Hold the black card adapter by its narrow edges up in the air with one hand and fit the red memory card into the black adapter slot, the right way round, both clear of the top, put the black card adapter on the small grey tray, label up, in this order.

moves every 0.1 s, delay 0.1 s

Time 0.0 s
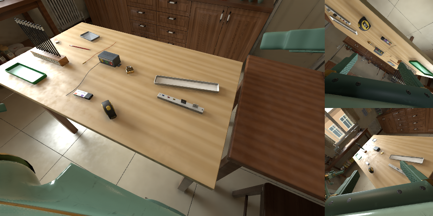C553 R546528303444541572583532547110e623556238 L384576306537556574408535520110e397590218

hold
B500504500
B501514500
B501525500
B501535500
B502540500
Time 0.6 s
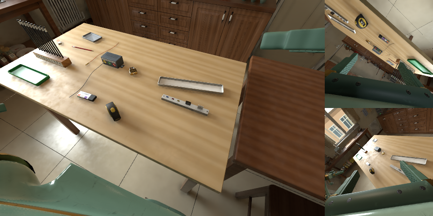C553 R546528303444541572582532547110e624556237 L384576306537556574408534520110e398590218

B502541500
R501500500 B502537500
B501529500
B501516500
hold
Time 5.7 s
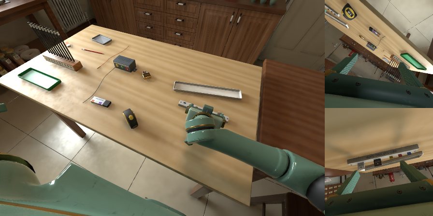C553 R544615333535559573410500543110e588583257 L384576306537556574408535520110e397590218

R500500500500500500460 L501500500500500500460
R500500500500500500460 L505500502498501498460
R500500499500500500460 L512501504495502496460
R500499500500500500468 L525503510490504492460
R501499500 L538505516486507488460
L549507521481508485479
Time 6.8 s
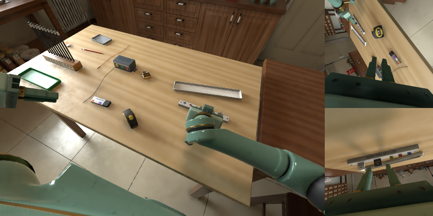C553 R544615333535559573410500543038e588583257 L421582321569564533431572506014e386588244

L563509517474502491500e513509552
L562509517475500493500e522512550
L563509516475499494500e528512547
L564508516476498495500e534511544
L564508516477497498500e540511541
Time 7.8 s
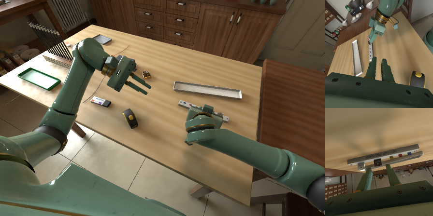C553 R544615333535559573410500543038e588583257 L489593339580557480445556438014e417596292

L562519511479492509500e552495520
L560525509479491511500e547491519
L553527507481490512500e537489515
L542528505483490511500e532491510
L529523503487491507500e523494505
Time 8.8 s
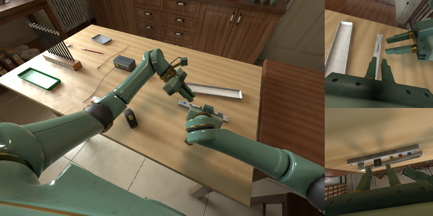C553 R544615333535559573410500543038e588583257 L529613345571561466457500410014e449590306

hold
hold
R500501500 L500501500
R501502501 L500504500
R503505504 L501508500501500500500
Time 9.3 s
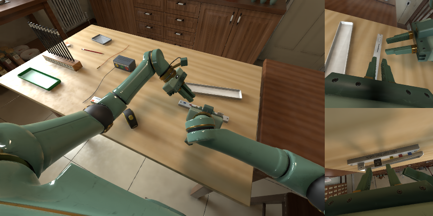C553 R544615333535559573410500543038e588583257 L529613345571561466457500410014e449590306

R505507506 L502512501
R505509507500499500500 L502515501501499501500
R505509508 L502515501
R504507507 L502513501
R503506504 L501509500
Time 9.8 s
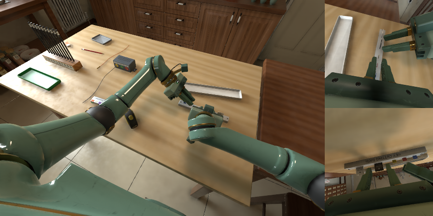C553 R547620337534559573410500543038e588582257 L530621346571562467458501409014e450591305

R502504502 L500505500
L500503500
R500500500
L500500499
hold
R499499500500500500462 L499500499500500500486
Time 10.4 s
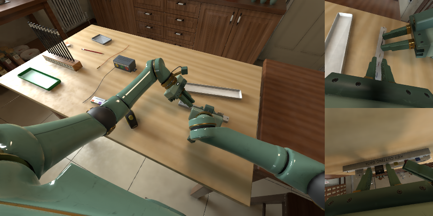C553 R547622338534559573409500542038e589582258 L531623346571562467458501409014e451591304

hold
hold
hold
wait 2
R500498499 L500497500
R500495499 L500495500
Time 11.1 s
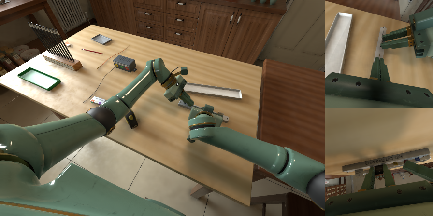C553 R547622338534559573409500542023e588582258 L531623346571562467458501409000e451591304

R500491500e502495502 L500489499
R500488500e502495503 L500482499
R499488499499500501500e502496502 L499474497499500501500
R499488498498500502500 L498467494498500502500
R497486497497500503500 L499463492498501503500
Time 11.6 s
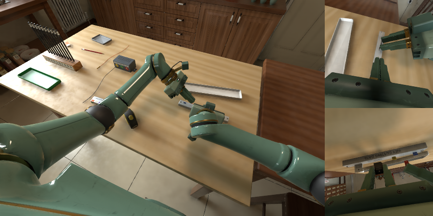C553 R547617338534559573409499542023e589580258 L531616345571563467458500409000e450590305

R495483497497500503500 L501461489497501504500
R492481495497500504500 L504464487496500504500
R490480494496500504500 L506469486496500504500
R488479492496500503500e494497506 L508475485496501504500
R487479492497501503500e493497507 L510482485496501503500
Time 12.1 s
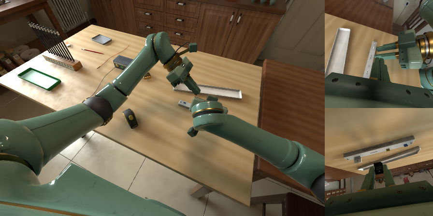C553 R545609336530565570409496542023e589580259 L532598341567565464459493409000e450585310

R488481492497501503500 L511488485497500503500
R488484492497500503500 L510494486497500503500
R490488494498500502500 L508497490
R493493496499500501500 L505498494498500501500
R497496498 L503499496
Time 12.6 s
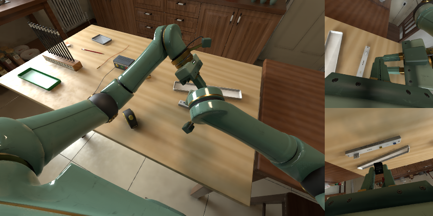C553 R538599332526571565410493543023e584579262 L537591333563567460459485410000e454583311

hold
hold
hold
hold
L500501501
L500503501500499499500
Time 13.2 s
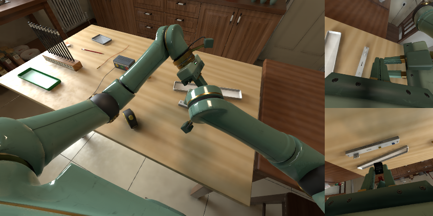C553 R537598331525571565410493543023e584579262 L538591332562567459459483410000e455583311

L500503500
L499502500
L499502500
L500502500
L500502500
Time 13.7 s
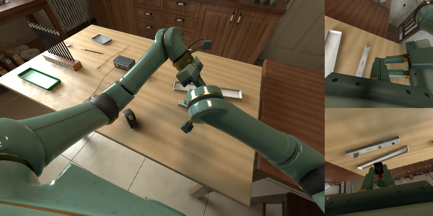C553 R537598331525571565410493543023e584579262 L538593332563566460460483410000e454584310

hold
L500501500
L500502499
L500503499
L500502499
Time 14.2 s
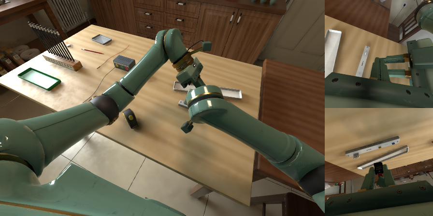C553 R537598331525571565410493543023e584579262 L538594332563566460460483410000e454585310

L500502499
hold
hold
hold
L500500500500500500510
L500500500500500500508
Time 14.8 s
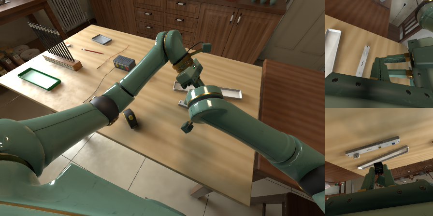C553 R537598331525571565410493543023e584579262 L538594332563566460460483410000e454585309

hold
hold
L500498499
L500496500
L500494501
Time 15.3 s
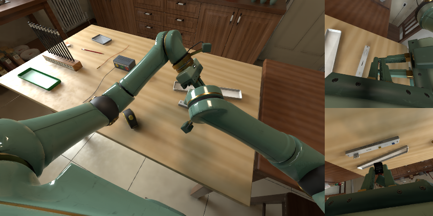C553 R537598331525571565410493543023e584579262 L538594332563566460460483410007e454585309

L501495501
L502497502
L502499503
L501501502
L500502500
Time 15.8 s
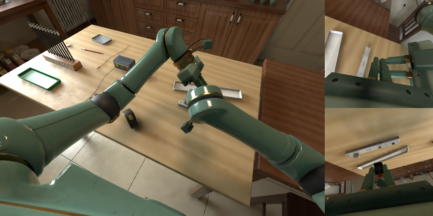C553 R537598331525571565410493543023e584579262 L539593334563566459460483410007e455583311

L499503499
L499504499
L499505499
L499505499
L499505499
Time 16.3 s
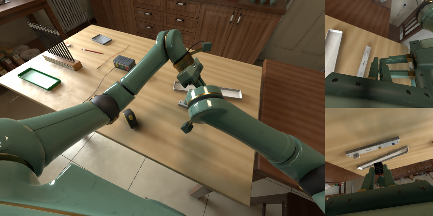C553 R537598331525572565410493543023e584580262 L539595334563566459460483410007e455584310

hold
L500503499
hold
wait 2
L500497500
L499490500
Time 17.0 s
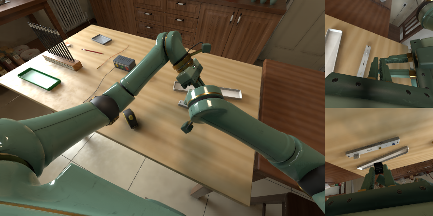C553 R537598331525572565410493543023e584580262 L539596334563566459460483410007e455585310

R504499499498497498500 L494481500
R510501499495494496500 L486474498
R521501500491489492500 L474476495
R530500500488484489500 L464481493
R538500499486479486500 L460483492
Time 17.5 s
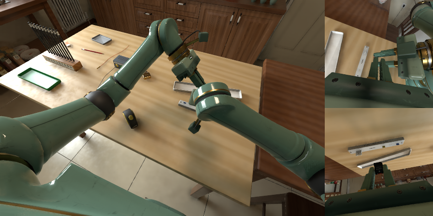C553 R540598331525573563407499537023e588577262 L534587333563566460460484410007e450582312

R542500499485476484500 L460483491
R543500498485476484500 L459483491
R543499498486476485500 L459483491
R543499498488476485500 L460484491
R542499498488476486500 L463485492
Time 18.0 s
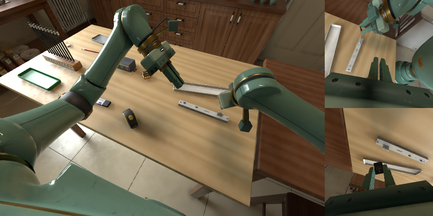C553 R562598331522582553405531492023e605566256 L513577329564566460460484410007e432582312

R541500497489476486500 L472489494
R541500497489476486500 L482492496
R542500497490476486500 L491496497
R542500497490476487500
R541499496491476487500
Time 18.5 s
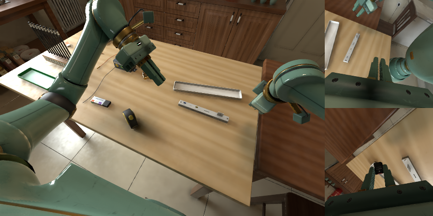C553 R587598330523587544435548441023e616560247 L498571326564566460460484410007e422581310

R540499496491476487500
R541499495491476487500 L500499500
R541499495492476487500
R541500495492475487500
R541500495492475486500
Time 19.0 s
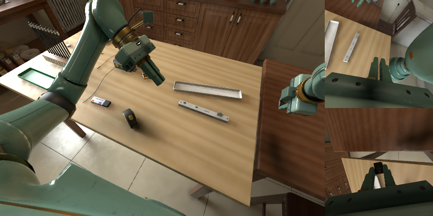C553 R608598328525588540475546415023e622556238 L498571326563566459460483410007e422581310

R540499494492476486500
R540499494492476487500
R540499494492476487500
R540500494492476486500
R540500494492476485500
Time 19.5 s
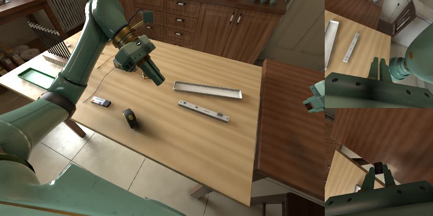C553 R630598325529587539527532409023e626554232 L498571326563566459460483410007e422581311

R540499493493477485500
R536499493493479487500
R529499494494482489500
R520499496496487492500
R512500497498493495500
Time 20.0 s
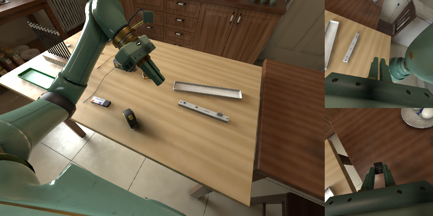C553 R652598322535585540570505429023e627552228 L498571326563566459460483410007e422581311

R506499498499497497500
hold
R500499500
hold
B500501500
B502506504
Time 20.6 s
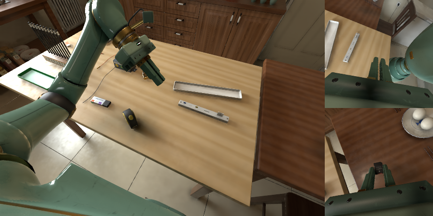C553 R656598321536584541575500434023e628552227 L498571326563566459460483410007e422581311

B505515511
B508525519
B510536526
B513545532
B515552537
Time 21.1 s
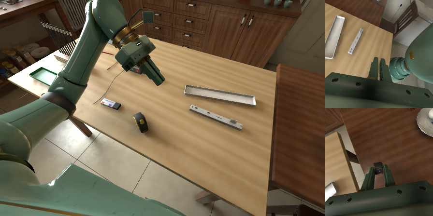C553 R656598321536584541575500434023e627552227 L498571326563566460460483410007e421581311

B516557541
B517561544
B518563545
B517562544
R500500499500499500500 B517560543
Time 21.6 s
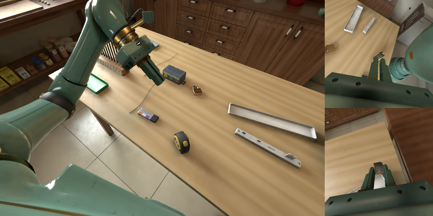C553 R656598321536584541575500434023e628552227 L498571326563566459460483410007e422581310

B516556540
B514550536
B512541529
B509532523
B506521516
